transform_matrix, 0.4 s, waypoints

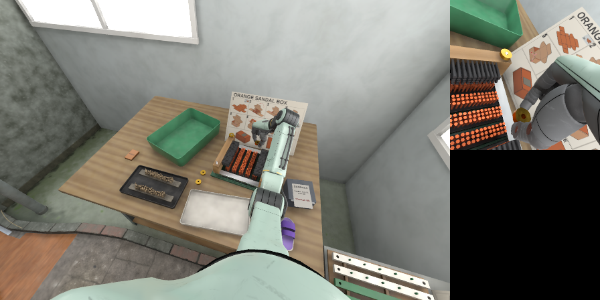R 763 196 145, 0 0 -100, 60 80 1, 10, tips 20 36 149, 21 78 150, 8 54 76, -14 52 67. Base. Head 28 48. Camera 100 37 813, 59 31 -74, 47 -88 0
matrix: -0.801 0.599 0.002 0.763 0.599 0.801 0.005 0.196 0.001 0.005 -1.000 0.145; gripper: 0.010; thumb: 0.020 0.036 0.149; index: 0.021 0.078 0.150; middle: 0.008 0.054 0.076; ring: -0.014 0.052 0.067
base: 0.000 0.000 0.000
head: 0.488 0.837

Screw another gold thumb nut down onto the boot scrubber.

matrix: -0.871 0.490 0.002 0.803 0.490 0.871 0.001 0.112 -0.002 0.002 -1.000 0.149; gripper: 0.000; thumb: 0.021 0.050 0.145; index: 0.023 0.064 0.146; middle: 0.008 0.053 0.076
